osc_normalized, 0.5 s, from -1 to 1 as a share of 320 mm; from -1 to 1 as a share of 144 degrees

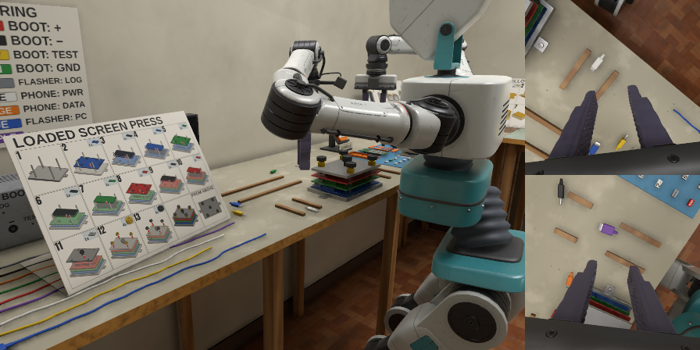R 331 -235 171, 0 1 -100, -99 -15 -1, 41. L 331 240 141, 0 0 -100, -60 80 0, 41. Base. Camera -136 1072 390, 56 -78 -28, -82 -58 -1

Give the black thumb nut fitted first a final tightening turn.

[-0.004, -0.006, -0.001, 0.001, -0.001, 0.002, 0.36, 0.000, 0.000, 0.000, 0.000, 0.000, 0.000, 0.36, 0.000, 0.000, 0.000]
